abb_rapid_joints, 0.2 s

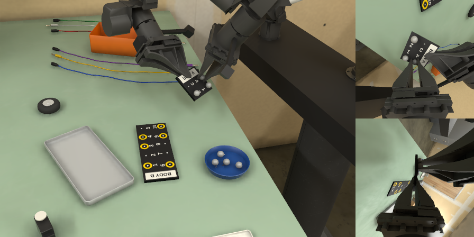R joints 12 47 68 61 32 -8, 449 -73 98, -15 84 -52, -28 47 83, 5. L joints 48 26 94 27 84 -69, 413 -57 95, 29 -47 -83, 80 -35 49, 13. Camera 776 644 563, -32 -73 -60, -93 38 3
T_ROB_R: MoveAbsJ [12.0,47.3,68.1,61.2,31.7,-7.6], vmax, fine, tool0;
T_ROB_R: g_MoveTo 5.3;
T_ROB_L: MoveAbsJ [48.1,25.7,93.6,27.2,84.3,-68.9], vmax, fine, tool0;
T_ROB_L: g_MoveTo 12.8;

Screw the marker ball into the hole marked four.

T_ROB_R: MoveAbsJ [12.0,47.3,68.1,61.3,31.7,-7.6], vmax, fine, tool0;
T_ROB_R: g_MoveTo 0.0;
T_ROB_L: MoveAbsJ [48.5,23.5,98.9,24.1,84.5,-90.0], vmax, fine, tool0;
T_ROB_L: g_MoveTo 11.3;
